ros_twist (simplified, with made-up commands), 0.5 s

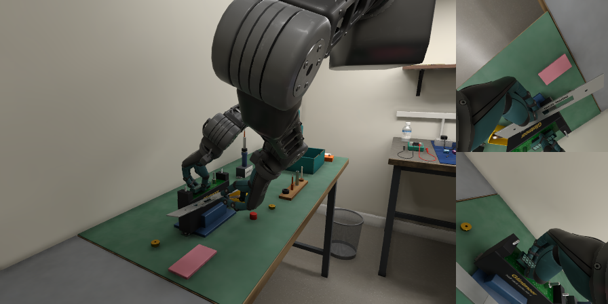R 439 93 129, -3 -31 -95, 97 -25 6, 15, tips 15 31 124, 25 61 124, 8 61 124, -10 43 56. L 332 164 138, 92 -29 -26, 25 -9 96, 0, tips 14 -41 124, 23 -53 126, 7 -54 125, -10 -43 56. Base. Camera 125 817 432, 28 -93 -24, -96 -29 -1

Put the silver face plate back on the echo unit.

right_twist: {linear: {x: 0.000, y: 0.001, z: 0.007}, angular: {x: 0.00, y: 0.00, z: 0.00}}
right_gripper: {position: 0.013}
right_thumb: {thumb_x: -0.007, thumb_y: -0.074, thumb_z: 0.036}
right_index: {index_x: 0.008, index_y: 0.038, index_z: 0.016}
right_middle: {middle_x: 0.005, middle_y: 0.035, middle_z: 0.017}
right_ring: {ring_x: 0.000, ring_y: 0.000, ring_z: 0.000}
left_twist: {linear: {x: 0.000, y: 0.000, z: 0.000}, angular: {x: 0.00, y: 0.00, z: 0.00}}
left_gripper: {position: 0.000}
left_thumb: {thumb_x: 0.002, thumb_y: 0.000, thumb_z: 0.000}
left_index: {index_x: 0.000, index_y: 0.000, index_z: 0.000}
left_middle: {middle_x: 0.000, middle_y: 0.000, middle_z: 0.000}
left_ring: {ring_x: 0.000, ring_y: 0.000, ring_z: 0.000}
cmd_vel: {linear: {x: 0.000, y: 0.000}, angular: {z: 0.000}}
